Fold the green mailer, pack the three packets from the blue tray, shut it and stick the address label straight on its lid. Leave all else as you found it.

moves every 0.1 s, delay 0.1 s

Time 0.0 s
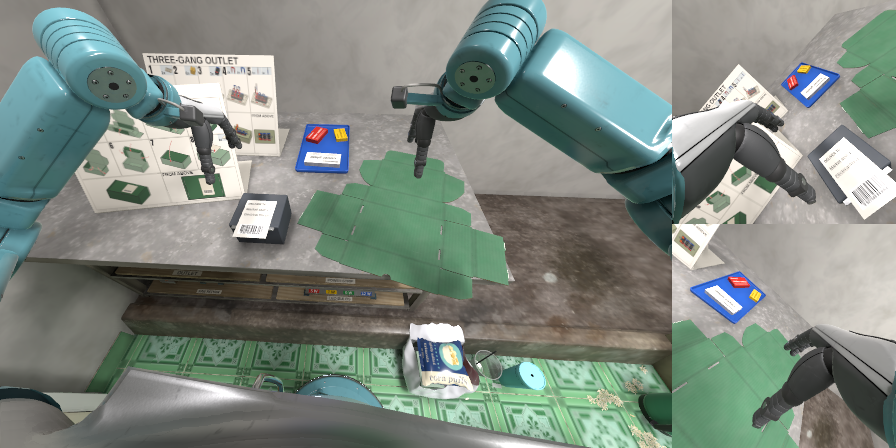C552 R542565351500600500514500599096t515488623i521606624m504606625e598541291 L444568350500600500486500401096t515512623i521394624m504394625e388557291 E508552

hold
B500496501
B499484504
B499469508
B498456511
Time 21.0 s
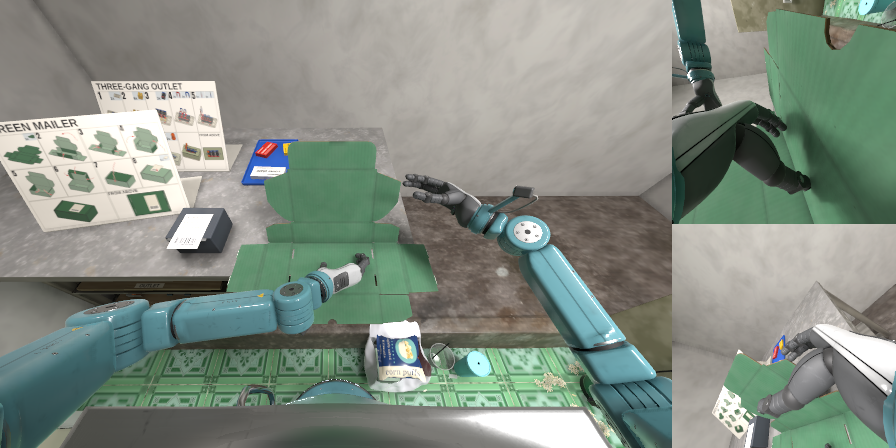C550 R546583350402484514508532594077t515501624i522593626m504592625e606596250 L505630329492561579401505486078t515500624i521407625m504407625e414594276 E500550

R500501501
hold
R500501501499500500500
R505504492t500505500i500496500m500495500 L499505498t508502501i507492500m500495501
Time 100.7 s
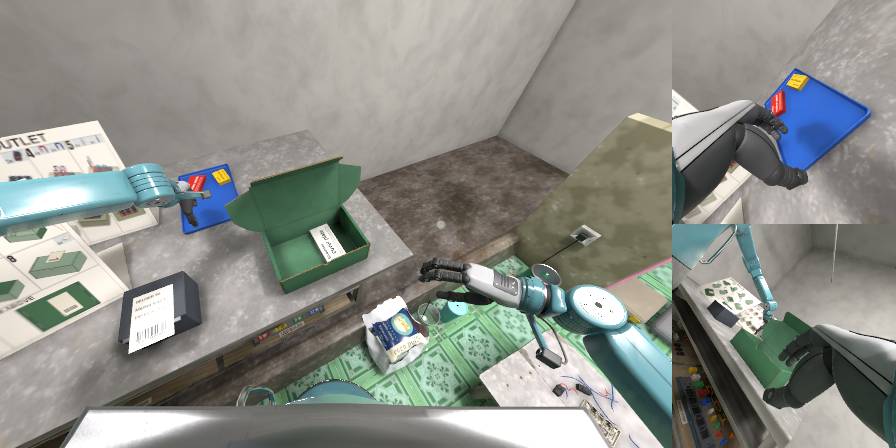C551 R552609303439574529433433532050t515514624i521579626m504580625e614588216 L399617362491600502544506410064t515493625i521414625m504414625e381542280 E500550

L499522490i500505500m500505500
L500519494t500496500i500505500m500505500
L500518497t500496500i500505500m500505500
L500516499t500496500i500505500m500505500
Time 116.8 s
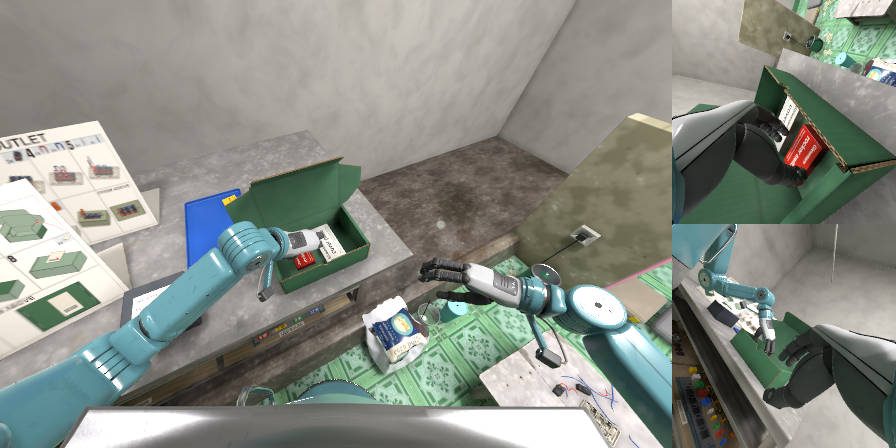C550 R552609303439574529433433532050t515514624i521579626m504580625e614588216 L479620334480589541410500456057t516490625i521418625m504419625e412600265 E500550

L469466485492500497500t500499500
L452482476488500495500
L442493472488500494500e451483467
L439496473490499495500e451479458
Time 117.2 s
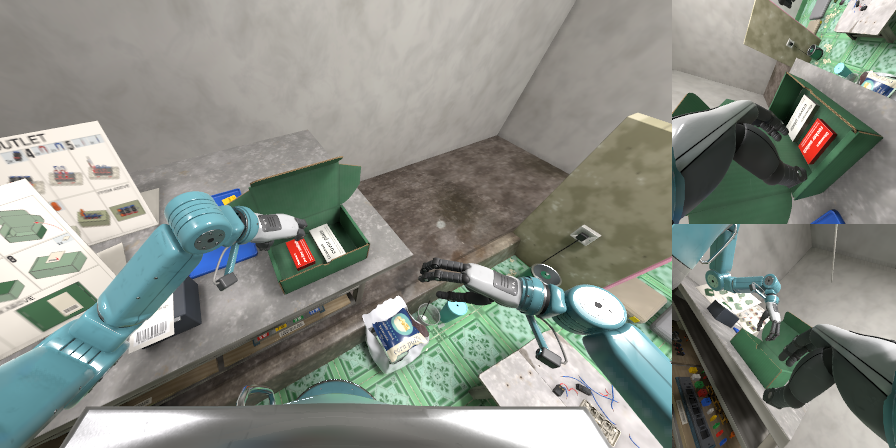C551 R552609303439574529433433532050t515514624i521579626m504580625e614588215 L467606328484593532410500456057t516490625i521417625m504417625e402594266 E500550

L438498476494498497500e453474453
L437500479497497499500e456469448
L436501483499496501500e464467447
L438500490501496502500e476471454
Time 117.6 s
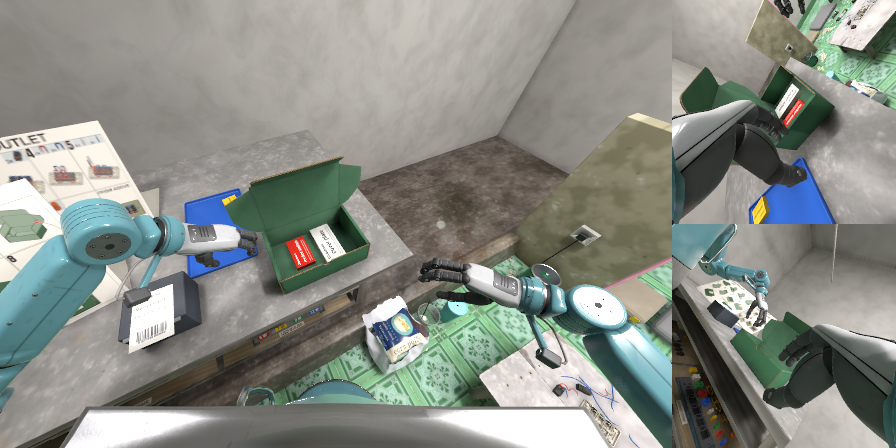C550 R552609303439574529433432532050t515514624i521579626m504580625e614588216 L445605318489597523411501455057t516490625i521417625m504417625e383583246 E500550

L448501513502496502500
L461501538502495501500
L478500557501495501500
L491500564501496502500e514508555
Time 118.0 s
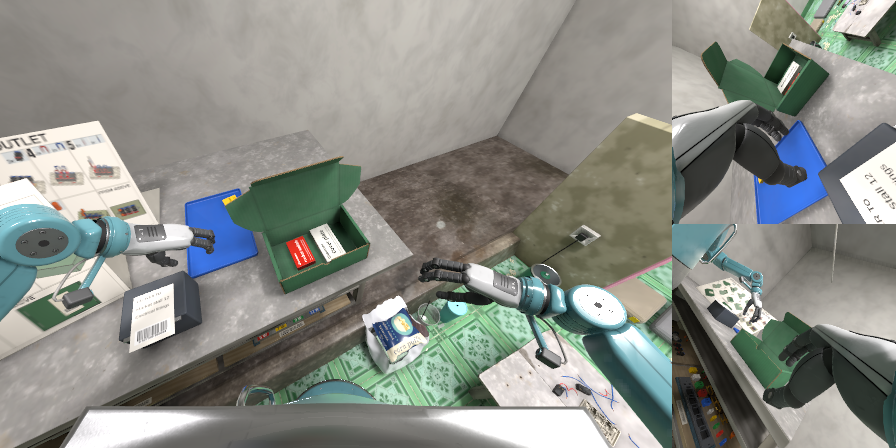C550 R552609303439574529433433531050t515514624i521579626m504580625e614588216 L419605322486596524414500449057t516490625i521417625m504417625e376576238 E500550

L498499566502497502500e524513559
L500499567502497501500
L500500567502496501500
L500500567502496501500
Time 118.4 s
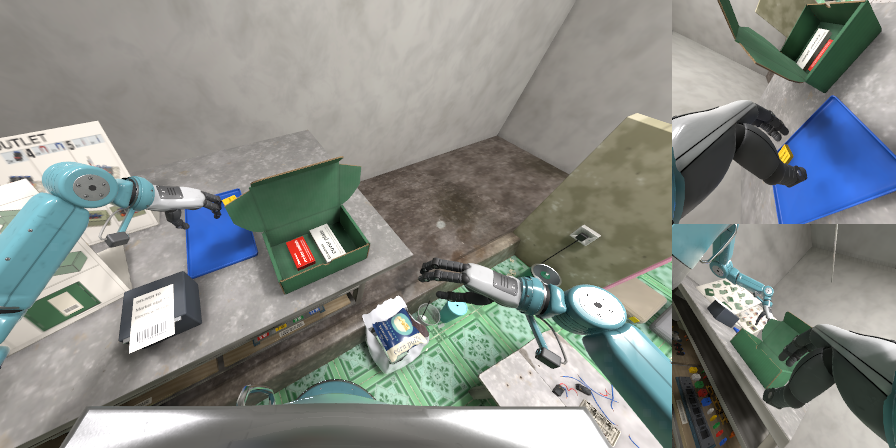C550 R552609303439574529433433532050t515514624i521579626m504580625e614588216 L416605349484596524417500445057t516490625i521417625m504417625e384579261 E500550

L500500567502497502500
L500504563502497502500
L501519546
L501533527
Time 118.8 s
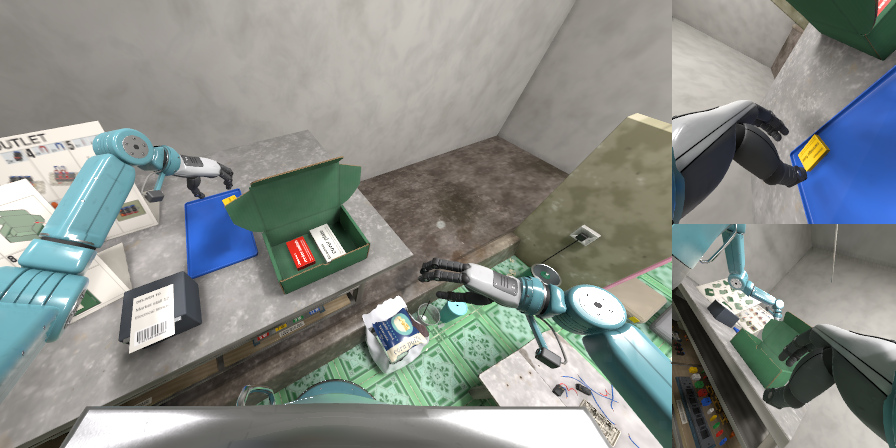C551 R552609303439574529433433532050t515514624i521579626m504580625e614588216 L415606376481595525420500440057t516490625i521417625m504417625e398575284 E500550

L501526511501499501500
L501510504
hold
hold
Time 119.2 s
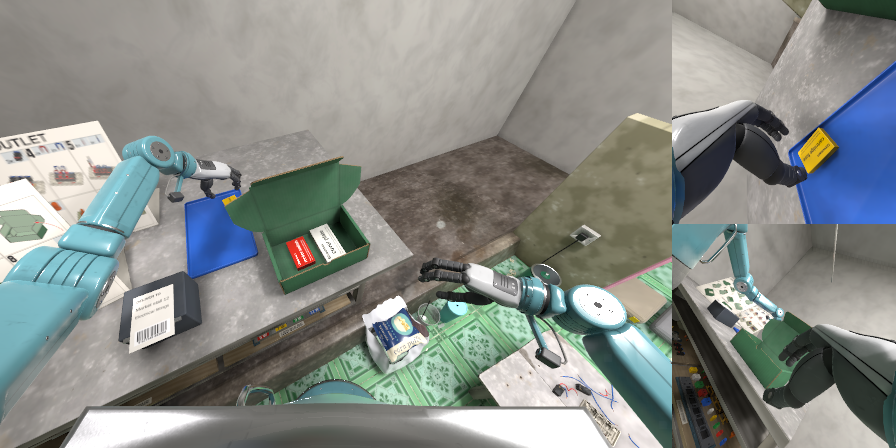C551 R552609303439574529433433532050t515514624i521579626m504580625e614588216 L415615383480595526421500439057t516490625i521417625m504417625e404575288 E500550

hold
hold
L500512500t500498500i500502500m500501500
L500524500t500493500i500504500m500502500
L501527500t500498500i500501500m500501500
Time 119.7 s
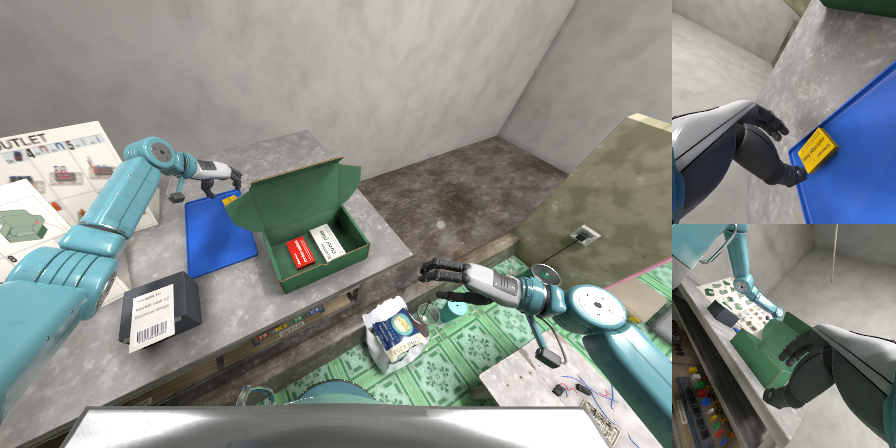C550 R552609303439574529433433532050t515514624i521579626m504580625e614588216 L415617384480595526421500439057t516489625i521418625m504417625e405575288 E500550

L500521499t499500500
L498513498
L495507497
L494504496t500501500
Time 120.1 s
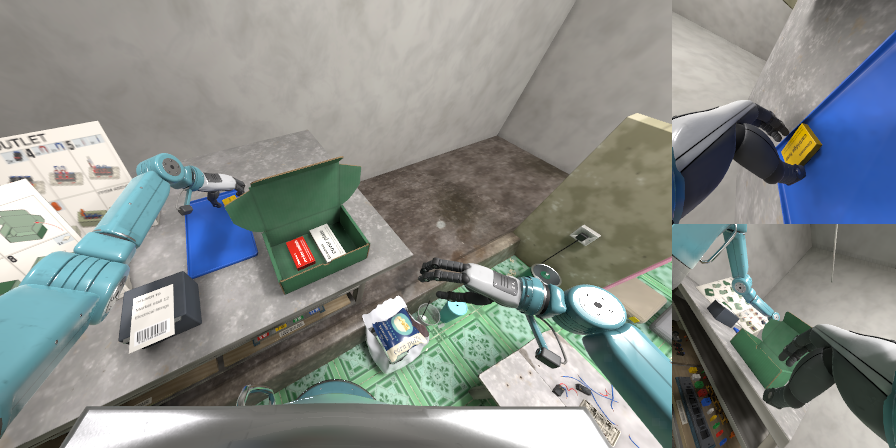C550 R552609303439574529433433532050t515514624i521579626m504580625e614588216 L415626383480595526421500439053t515487625i521419625m504418625e407578288 E500550

L494504495
L495504496
L495505496
L495506496
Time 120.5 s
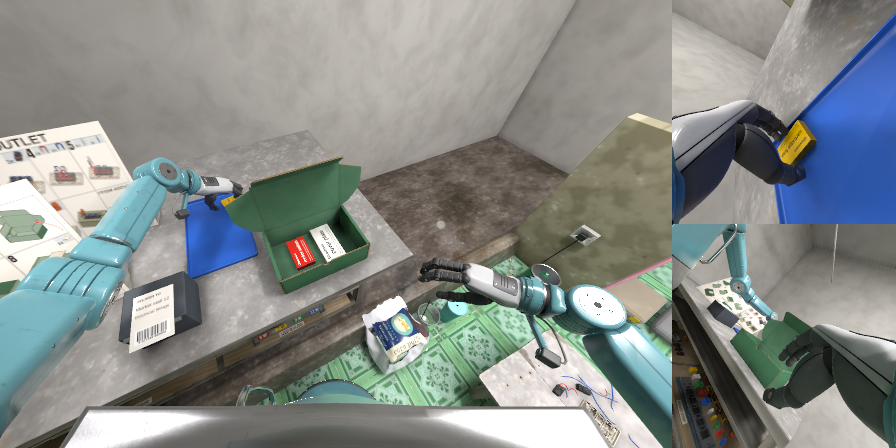C550 R552609303439574529433433532050t515514624i521579626m504580625e614588216 L413627382480594526421500439055t515488625i521418625m504418625e405579286 E500550

L496507497
L497507498
Li501504500
L500500500i500501500
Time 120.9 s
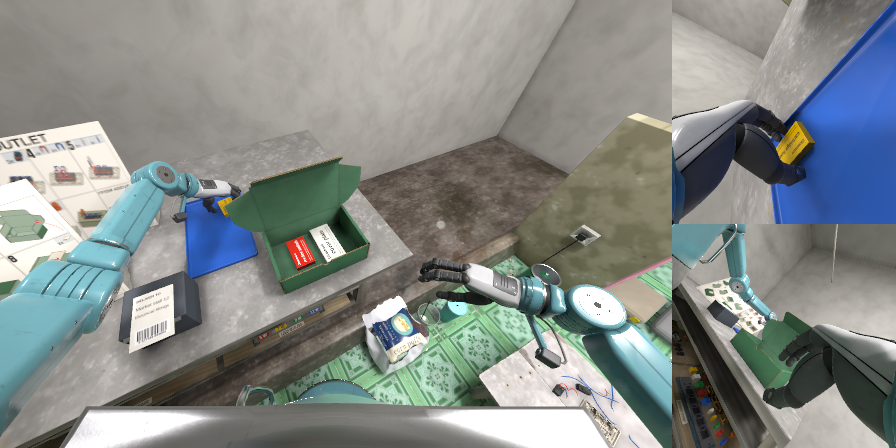C550 R552609303439574529433433532050t515514624i521579626m504580625e614588216 L411629380480595526421500439055t515488625i521418625m504418625e405579285 E500550

hold
Lt500499500i500502500m500502500
Lt500495500i500505500m500505500
hold
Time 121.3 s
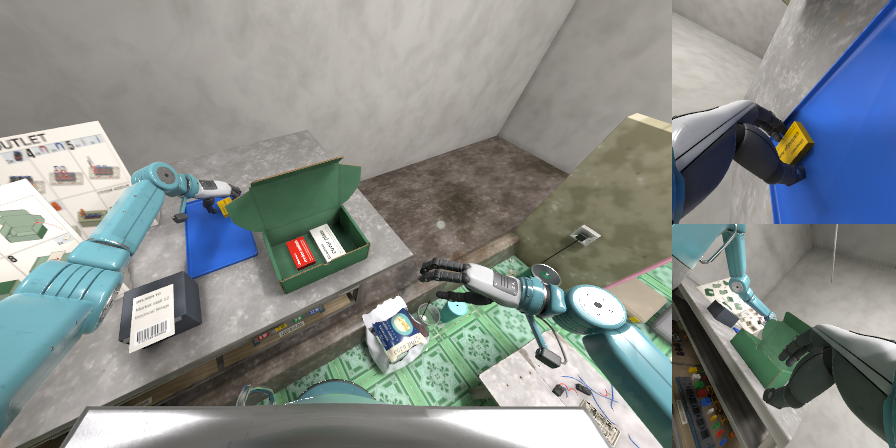C550 R552609303439574529433433532050t515514624i521579626m504580625e614588216 L411629380480595526421500439053t515488625i521420625m504419625e405579285 E500550

Li500505500m500505500
Lt500496500i500505500m500505500
Lt500496500i500505500m500505500
Lt500496500i500505500m500505500
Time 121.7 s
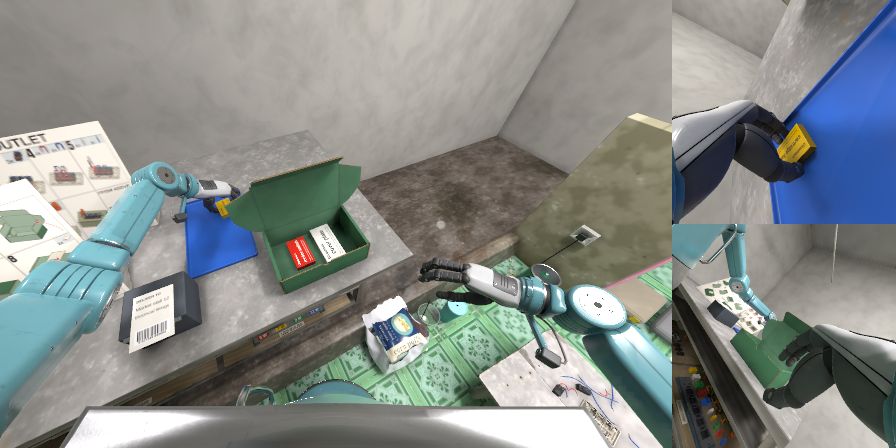C550 R552609303439574529433433532050t515514624i521579626m504580625e614588216 L411629380480595526421500439042t515483625i521426625m504425625e405579285 E500550

Lt500499500i500501500m500501500
Lt500494499i500503499m500501499
Lt501490498i500505499m500502499
Lt501488498i500506499
Li500507499m500505499
